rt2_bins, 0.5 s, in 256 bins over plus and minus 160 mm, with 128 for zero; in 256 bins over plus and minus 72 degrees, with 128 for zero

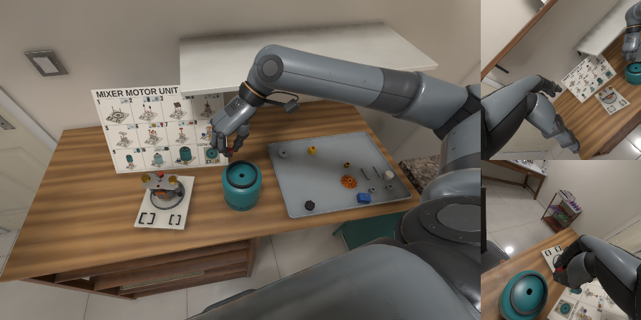R 460 -122 1158, -1 2 -100, -13 99 2, 6, tips 16 36 124, 25 59 124, 6 59 124, -14 43 56. L 390 328 1486, 0 1 -100, -94 34 0, 96, tips 17 13 122, 29 -106 123, 6 -107 125, -18 -107 121. Base. Head -20 54. Camera 119 -25 1590, 56 -20 -80, -34 -94 0

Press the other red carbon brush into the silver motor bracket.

0 149 220 137 129 128 115 255 128 128 128 128 128 128 128 128 128 128 128 128 128 128 128 128 128 128 0 128 128 128 128 128 128 128 128 128 128 128 128 128 128 128 128 128
